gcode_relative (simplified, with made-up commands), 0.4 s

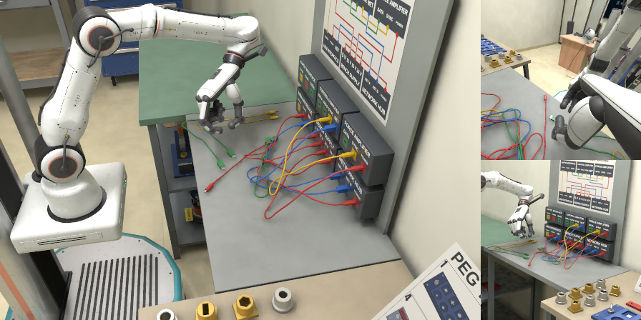R 523 23 105, 12 -39 -91, -94 -35 2, 7, tips 24 46 154, 25 88 156, 9 62 105, -14 57 94, -30 55 85. Base. Camera 428 -953 775, 11 78 -62, 99 -16 -3

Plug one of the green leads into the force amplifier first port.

G91 G1 X-30.1 Y14.5 Z-37.6 A0.8 B-1.0 C-10.6 S7.2
